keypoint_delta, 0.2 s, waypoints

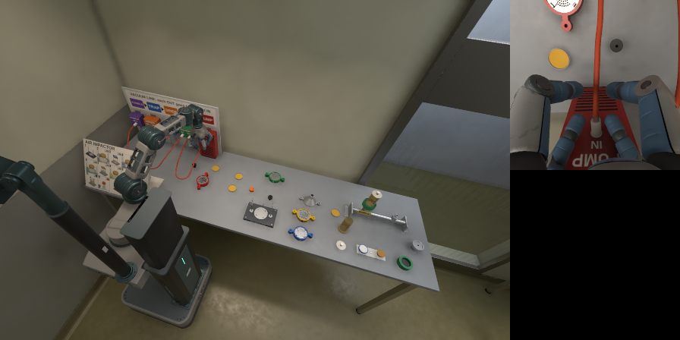R -279 1007 1100, 3 100 8, -45 -6 89, 49, tips 0 -34 157, 33 0 157, 0 34 157, -33 0 157. Base. Camera 1183, 5 75 67, 100 -6 0

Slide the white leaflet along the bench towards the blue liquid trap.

R494480490498500503502501495t500503500i499500500m500498500r502500500 B500500499
